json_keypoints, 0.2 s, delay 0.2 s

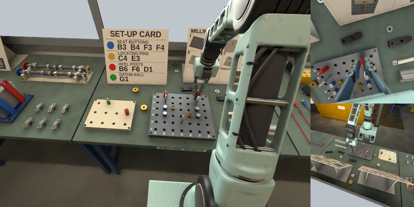R 531 -46 80, 1 0 -100, -1 -100 0, 19. Base. Camera -4 139 625, 63 4 -77, 6 -100 0
{"arm": {"points": [530.5, -46.6, 199.7, 531.4, -27.1, 79.8, 531.1, -65.6, 79.7]}, "base": [0.0, 0.0, 0.000]}

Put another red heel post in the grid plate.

{"arm": {"points": [529.8, -44.7, 193.1, 530.7, -29.9, 73.2, 530.4, -58.9, 73.1]}, "base": [0.0, -0.1, 0.000]}
